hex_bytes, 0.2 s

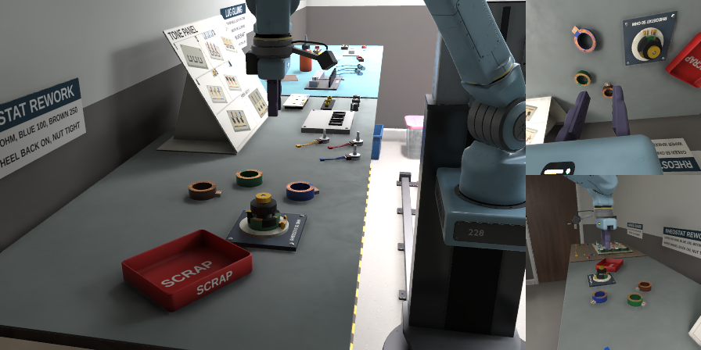R 13 219 896, -1 100 0, -15 0 -99, 35. Camera 405, -1 35 94, 100 2 0

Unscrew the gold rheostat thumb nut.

7F88BD8A08067FDCBB839
